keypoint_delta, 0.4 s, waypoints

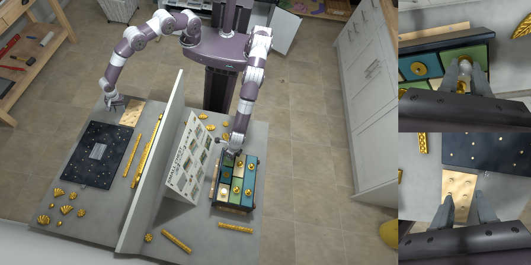R -443 1103 765, -1 100 -1, -99 -1 -11, 42. L 201 1121 481, 1 100 0, 54 -1 84, 26. Base. Camera 1255, 2 87 49, 100 -3 0

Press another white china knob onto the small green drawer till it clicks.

R500500500 L500506500487499479513499521
